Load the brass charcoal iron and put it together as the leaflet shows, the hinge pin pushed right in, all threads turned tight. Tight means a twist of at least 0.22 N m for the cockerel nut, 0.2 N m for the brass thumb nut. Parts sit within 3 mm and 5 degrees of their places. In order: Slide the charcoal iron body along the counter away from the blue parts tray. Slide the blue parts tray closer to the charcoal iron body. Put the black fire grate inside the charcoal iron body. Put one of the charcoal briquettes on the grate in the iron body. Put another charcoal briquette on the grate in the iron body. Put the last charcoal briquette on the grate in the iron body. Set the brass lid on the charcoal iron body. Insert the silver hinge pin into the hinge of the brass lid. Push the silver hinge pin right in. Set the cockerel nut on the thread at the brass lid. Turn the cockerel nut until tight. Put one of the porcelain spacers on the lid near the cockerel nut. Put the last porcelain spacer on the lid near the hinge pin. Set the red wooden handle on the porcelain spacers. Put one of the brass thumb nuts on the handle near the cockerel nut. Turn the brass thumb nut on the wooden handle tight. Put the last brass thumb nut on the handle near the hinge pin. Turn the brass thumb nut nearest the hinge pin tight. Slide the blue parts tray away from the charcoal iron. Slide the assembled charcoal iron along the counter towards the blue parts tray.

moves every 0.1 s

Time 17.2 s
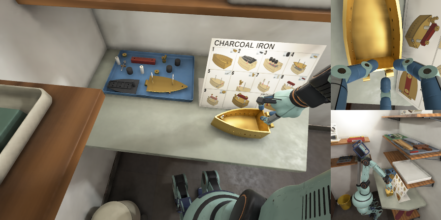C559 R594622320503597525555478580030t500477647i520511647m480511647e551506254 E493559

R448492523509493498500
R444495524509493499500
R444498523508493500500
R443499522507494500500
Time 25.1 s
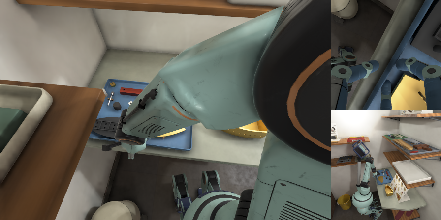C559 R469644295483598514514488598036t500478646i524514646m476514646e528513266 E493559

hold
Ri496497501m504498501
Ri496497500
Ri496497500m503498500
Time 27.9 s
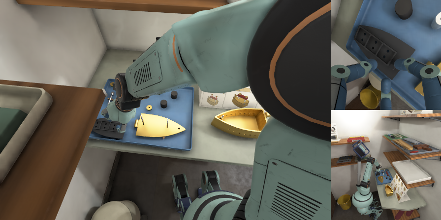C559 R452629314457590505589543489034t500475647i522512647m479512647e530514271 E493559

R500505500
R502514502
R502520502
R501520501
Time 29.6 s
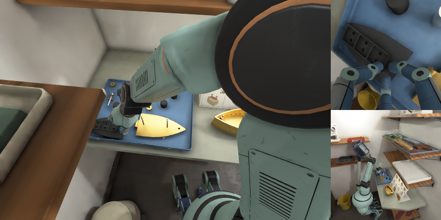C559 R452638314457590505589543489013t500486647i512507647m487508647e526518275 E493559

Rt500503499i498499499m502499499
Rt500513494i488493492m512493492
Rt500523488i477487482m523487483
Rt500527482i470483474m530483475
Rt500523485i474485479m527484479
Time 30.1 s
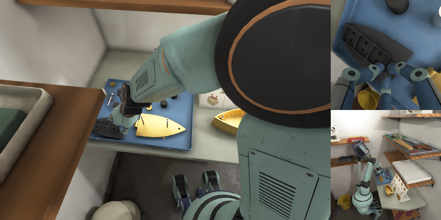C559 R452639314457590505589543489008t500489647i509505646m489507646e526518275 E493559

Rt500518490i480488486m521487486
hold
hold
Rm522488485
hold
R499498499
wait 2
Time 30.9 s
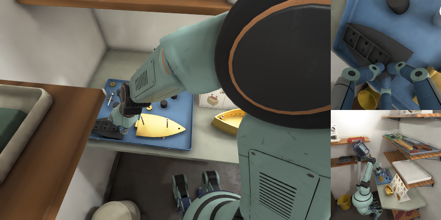C559 R452638314457590505590543489008t500489647i509505646m489507646e526518275 E493559

hold
R500490500
R500482500
R501479500
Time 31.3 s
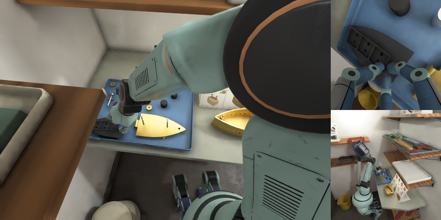C559 R452635314457590505590543489008t500488647i510505646m489507646e527516273 E493559

R500481500t500521487i476488483m524485483
R500487500t500524485i473486480m526484480
Rt500526483i471485477m528482477
hold
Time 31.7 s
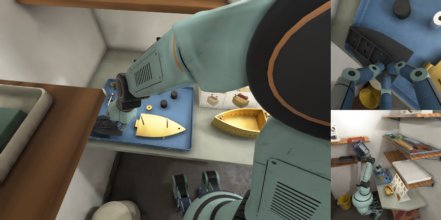C559 R452630314458590505590543489007t500489647i509505646m489507646e530514271 E493559

hold
hold
R501494500500503501500
R503489500500507501500
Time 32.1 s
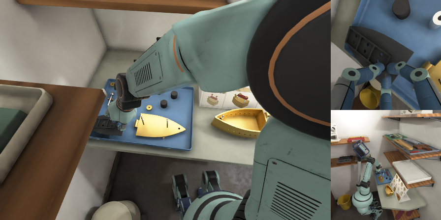C559 R452629314458590506590543487007t500489647i509505646m489507646e530514270 E493559

R507483499500512501500
R512477500500516500500
R519472501499519499500
R526471502499520499500
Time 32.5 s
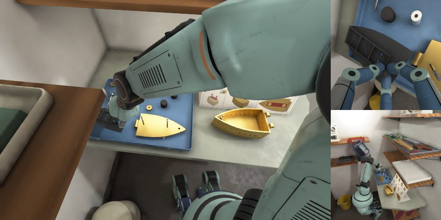C559 R457622314460591514586542471007t500489647i509505646m489507646e537510264 E493559

R534475504499517499500
R540479506498514499500
R545485507498510499500
R546490508499505498500
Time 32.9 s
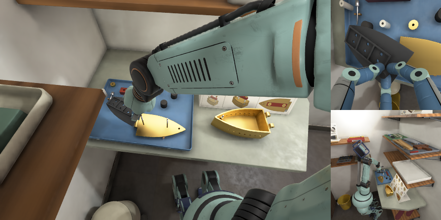C559 R475611317467592521576539449007t500489647i509505646m489507646e549506254 E493559

R547494508499502498500
R548497508499500498500
R548498506499498498500
R548498506499497498500
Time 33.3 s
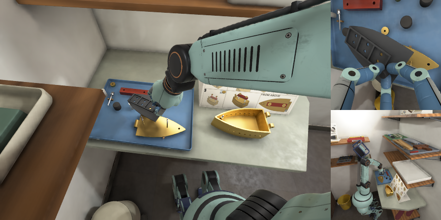C559 R495609320469593519577536448007t500489647i509505646m489507646e554505246 E493559

R548498506499496498500
R548496505499494499500
R548495504499494499500
R549494504500493498500
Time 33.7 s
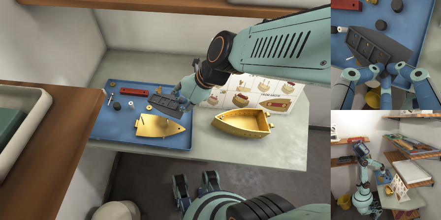C559 R514609322470594515581534452007t500489647i509505646m489507646e553504240 E493559

R548494503500492498500
R548494502499492498500
R548493501499492498500i471486478m528482477
R548493500499492498500
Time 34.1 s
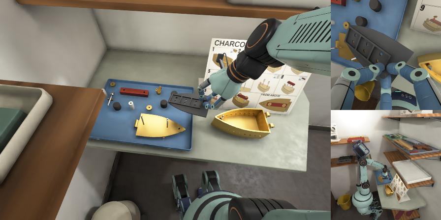C559 R538606323471595510587531462007t500489647i509505646m489507646e549504240 E493559

R547492499499492498500
R547493498499492498500
R548493497500492499500
R549494496500493499500
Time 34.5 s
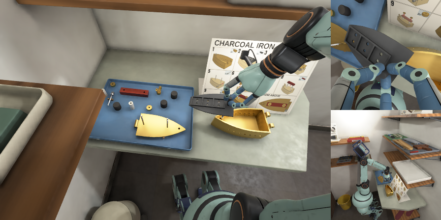C559 R558603322472596506592528472007t500489647i509505646m489506646e547505245 E493559

R548496495500493500500
R548498495500493500500
R548502495500493500500
R547507493500494500500
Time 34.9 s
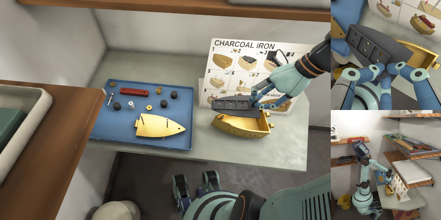C559 R579602319472596503594528481007t500489647i509505646m489506646e550506253 E493559

R541515493500495500500
R533520495500496500500
R522520497500497500500
R511515498
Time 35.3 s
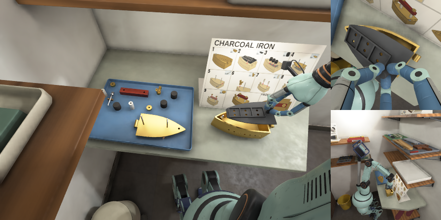C559 R593610317472596501595528487007t500489647i509505646m489506646e558508261 E493559

R504508499
hold
hold
hold
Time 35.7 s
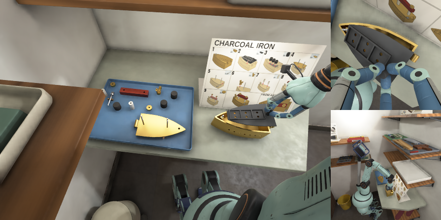C559 R595612317472596501595527487007t500489647i509505646m489506646e559509262 E493559

R501504501500498501500
R502510503
R502513503500499500500
R500514501500499500500
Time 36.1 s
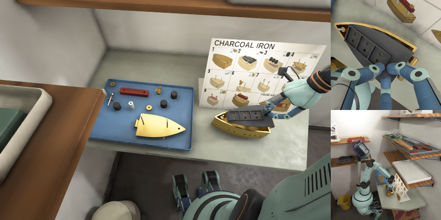C559 R595616317472596501596527489007t500489647i509505646m489506646e561510265 E493559

R500515499
R500515499
R500515500
R500516500
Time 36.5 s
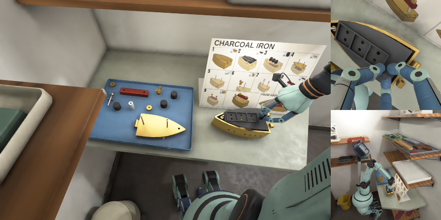C559 R595622317472596500595528490007t500490646i509506646m489507646e563511268 E493559

R500516500500500499500
R500514500500500497500m529481476
R500511500499500492500t499523485i473487480
R499508500498500488500t499521486i476488482m533481474
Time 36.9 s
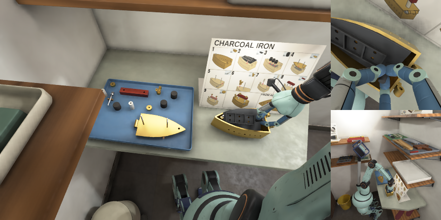C559 R595629317478598500597522490005t500493644i504503644m483507648e564512269 E493559

R499507500498501486500t499519487i478490483m536482472
R500506500499500486500t499517488i480490484
R500506500499500485500t499517489i481490485m537482471
R500507500499500485500t498517489
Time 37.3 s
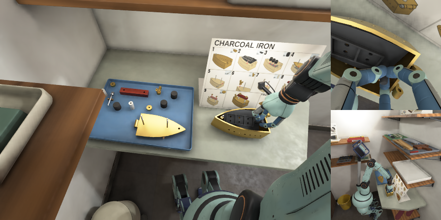C559 R596633317499600498599501489004t500495643i502505643m482508649e559510267 E493559

R499506501499500485500t498516490m538481470
R498506500499500486500t498516490i482490486
R498505500499500487500t500518488i480485480m537482472
R498505499499500490500
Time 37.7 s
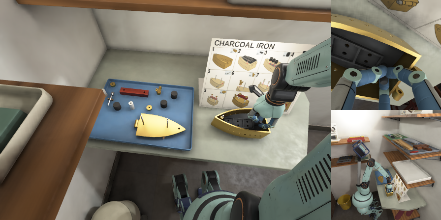C559 R596635317520598497597479490004t500495643i502505643m482507649e556510267 E493559

R499504499500500494500
hold
hold
R501502499
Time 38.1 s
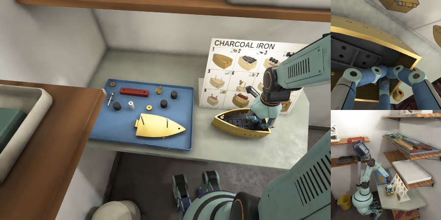C559 R596636318525597497596474490004t500495643i502505643m482507649e556510267 E493559

R501503499t500514491i484487485m529486481
Rt500505497i494495496m511495495
Rt500499500i501501500m499500500
Rt500497500i503502500m498502500
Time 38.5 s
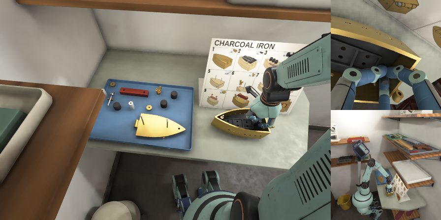C559 R596636318526597497596474490006t500494644i503506644m481507649e556510268 E493559

Rt500495500i504502500m496502500
R501501498499500500500t500492501i509503501m500502498
R501500498t500490502i511502502m503501498
Ri511502502m505500498
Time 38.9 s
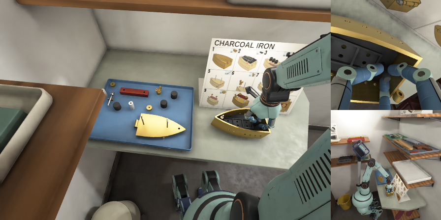C559 R597636318526597496596474490017t500485645i510507644m480509648e556510268 E493559

Rt500496502i510503503
Rt500500501i508503502
Ri506504502m502500500
Ri504504502
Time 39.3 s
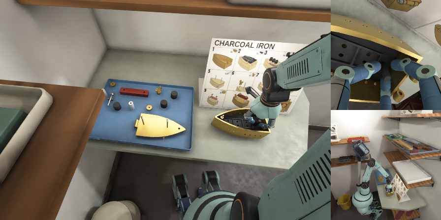C559 R597636317526597496596474490022t500482646i519508646m484509647e556510268 E493559

Ri502504502
R500498501
R498491501i500504501
R496482501t500493500i504508500m495503500
R493476500t500487500i509508499m487507499
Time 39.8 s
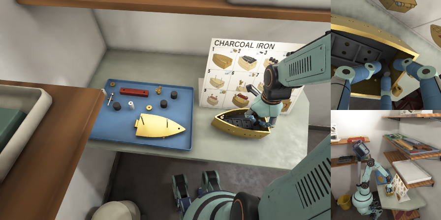C559 R596634318526597496596474490024t500482646i520511648m484509647e554509265 E493559

R491474501502500500500i507504499m488507499
R484477504508500503500t500492500m492504500
R476483508514499505500m498501500
R465489511518498507500
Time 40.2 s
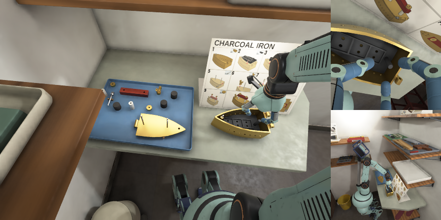C559 R588623320522597508597479488047t500469647i527516647m473516646e550506253 E493559

R455492514520498509500
R450495515518498509500
R447497516515498509500
R446499516511499510500
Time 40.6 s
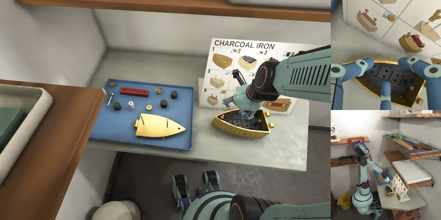C559 R570620326512594532599492487046t500469647i527516647m473515646e548504241 E493559

R445500515507499510500
R444501514503499509500
R443502515501499508500
R443505515499499507500
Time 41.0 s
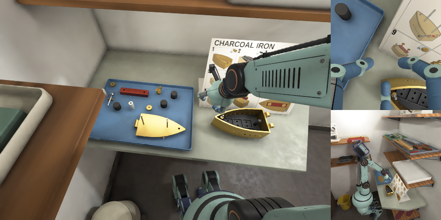C559 R543620334499592540599507487046t500469647i527516647m473515646e551505244 E493559

R444507514496500505500
R444509514492500503500
R443512515489500502500
R446515515486501500500
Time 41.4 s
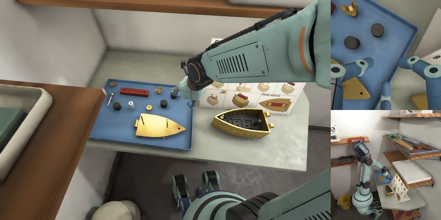C559 R519624340495595530599510486046t500469647i527516647m473515646e547508260 E493559

R450517513484501499500
R458518511484500498500
R467518509485500498500
R479515506489500498500
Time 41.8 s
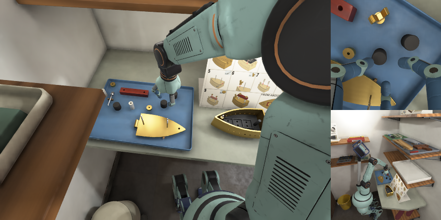C559 R502630344499600509599503483046t500469647i527516647m473515646e536517279 E493559

R489510503493500499500
R496505501
hold
hold
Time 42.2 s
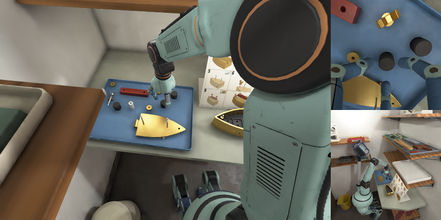C559 R497634345500600500599500483046t500469647i527516647m473515646e533520284 E493559

hold
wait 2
R500500501
hold
hold
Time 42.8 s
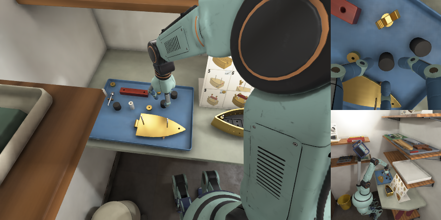C559 R497634345500600500599500483046t500469647i527516647m473515646e533520284 E493559

hold
R501507500
R501515500
R500517500
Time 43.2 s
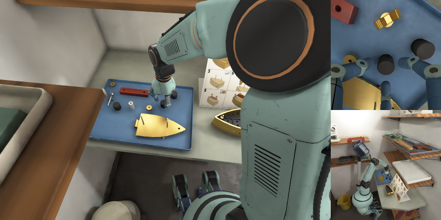C559 R498637345500600500599500483046t500469647i527516647m473515646e532521285 E493559

R500514500
R500508500
hold
hold
Rt500505500i495497500m504498500
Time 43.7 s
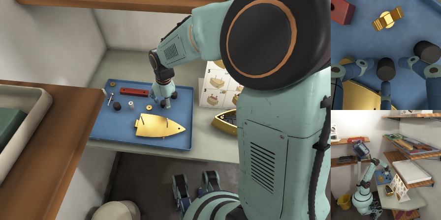C559 R498641345500600500599500483046t500469647i527516647m473515646e531523287 E493559

hold
Rt500505500m504498500
Rt500505500i495497500m504498500
Rt500505500i495497500m504498500
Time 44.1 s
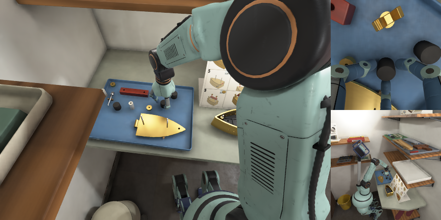C559 R498641345500600500599500483037t500474647i523513647m477513646e531523287 E493559

Rt500505500i495497500m504498500
Rt500505500i495497500m504498500
Rt500501499i497498498m502499499
Rt500504498i493496496m506496497
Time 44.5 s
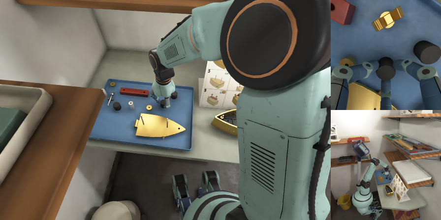C559 R497641345500600500599500483030t500478647i519511648m479512647e531523287 E493559

Rt500508496i489493494m511494495
Ri489493495m511494495
hold
Rt500508497i489494495
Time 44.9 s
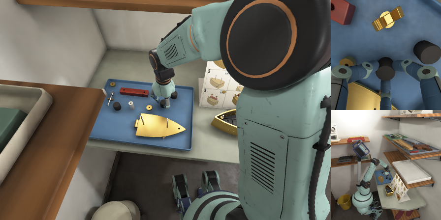C559 R498641345500600500599500483028t500478646i518510646m480511646e531523287 E493559

hold
hold
R500495500
R500489500
R500488500
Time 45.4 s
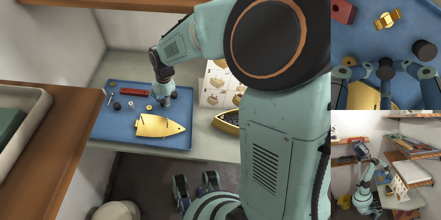C559 R498638345500600500599500483028t500479646i518510646m480511646e532522286 E493559

R500490500
R500494500
hold
hold
hold
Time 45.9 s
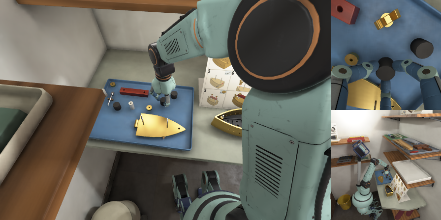C559 R498636345500600500599500483028t500479646i518510646m480511646e532521285 E493559

R503496499502497500500
R506490497506493501500
R511485495510488502500
R518482493513483501500
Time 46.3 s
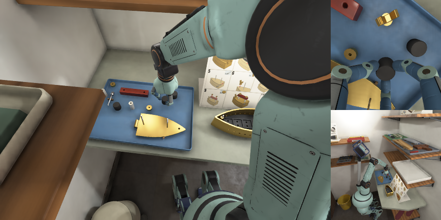C559 R500632344498600509600503494028t500479646i518510646m480511646e536517279 E493559

R525481490516479499500
R531480488517476498500
R536481486516474495500
R540483486515473492500
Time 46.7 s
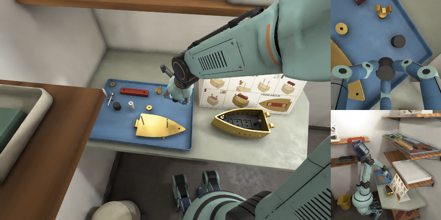C559 R511625341493595529597499525028t500479646i518510646m480511646e547508260 E493559

R542486485512473489500
R546488485509473487500
R545491486504474487500
R545493486501475487500
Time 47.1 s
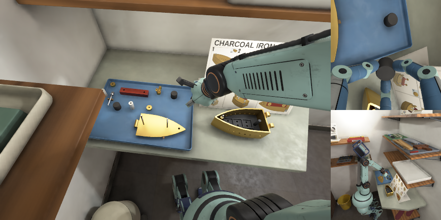C559 R530619334493591542577478560028t500479646i518510646m480511646e552504243 E493559

R541496487498477490500
R537498489495479493500
R535500490493479495500
R536502490491477498500
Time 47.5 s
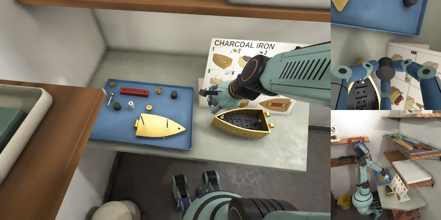C559 R549617328490594534545474585028t500479646i518510646m480511646e549504239 E493559

R538503489488475501500
R537505489487474504500
R534508489487475506500i490494496m511494495
R527510491489478507500
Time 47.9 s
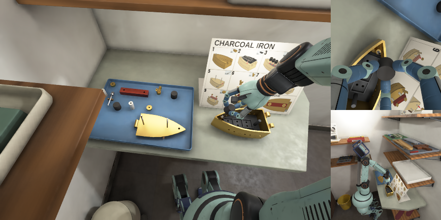C559 R565619322475596511511492599028t500479646i518510646m480511646e550506253 E493559

R520510493491482507500
R513509496493488505500
R507507498496492504500
R503503499498496502500
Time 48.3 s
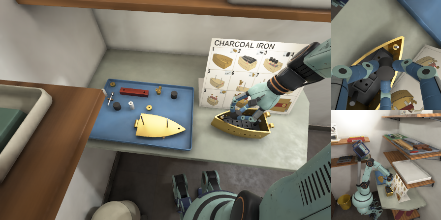C559 R571623319465594495490502600028t500479646i518510647m480511646e557509265 E493559

R501501499
hold
hold
R500507500
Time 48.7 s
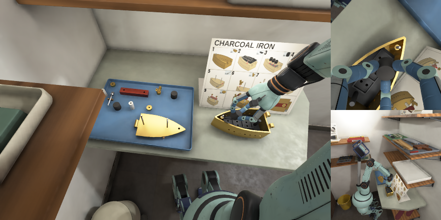C559 R571623319465594494490502599028t500479646i518510647m480511646e557510266 E493559

R501514500
R501518500
R501518500
R500516500
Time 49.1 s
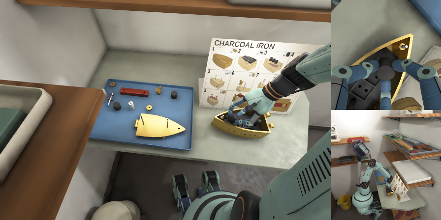C559 R571630319465594494490502599028t500479646i518510647m480511646e559511270 E493559

R500513500
R500511499
R500509499499500500500t500506498i492496497m508496497
R500504500t500502499i497499499m503499499
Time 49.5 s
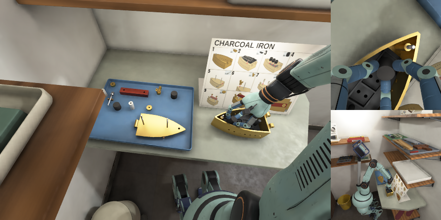C559 R571635319465593493489503599028t500478646i518510647m480511646e561513273 E493559

Rt500499500i501500500m499500500
Rt500497500i503501500m497501500
Rt500496500i503502500m497502500
hold
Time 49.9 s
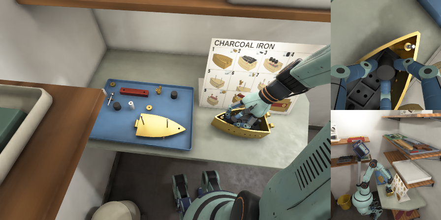C559 R571635319465593493489503599034t500475646i521512647m477513646e561513273 E493559

Rm499500500
hold
R500499500m501499500
R500492500m501500500
